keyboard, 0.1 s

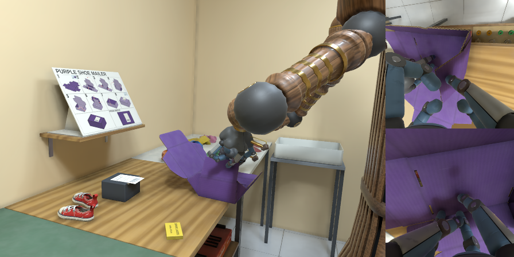R 168 441 1291, -25 97 -4, -95 -25 -17, 0, tips 0 29 160, 34 5 189, -1 37 190, -32 4 190. L 156 319 1119, -15 90 41, 30 44 -85, 15, tips 0 0 179, 34 0 132, 0 -34 132, -34 0 132. Base. Camera 471, 1 16 99, 100 -3 0

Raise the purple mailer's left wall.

R> ring 0 -1 0 L> a6 s13 k1
